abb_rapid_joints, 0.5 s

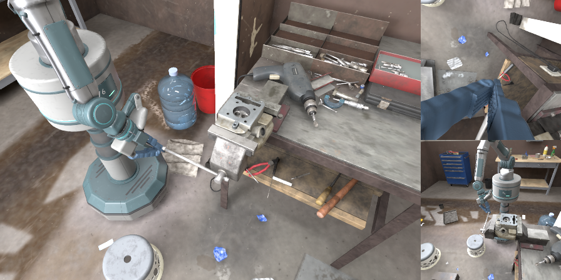R joints 26 45 116 66 31 -84, 532 -116 907, 28 38 -88, 0 92 40, 0. Torso joints 280. Camera 931 -440 1555, -34 53 -78, 86 51 -3
MoveAbsJ [26.1,44.7,115.6,65.7,30.9,-83.6], vmax, fine, tool0;
g_MoveTo 0.0;
Set_torso [280.0];

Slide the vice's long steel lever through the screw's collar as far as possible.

MoveAbsJ [22.2,49.7,102.6,61.8,31.9,-73.4], vmax, fine, tool0;
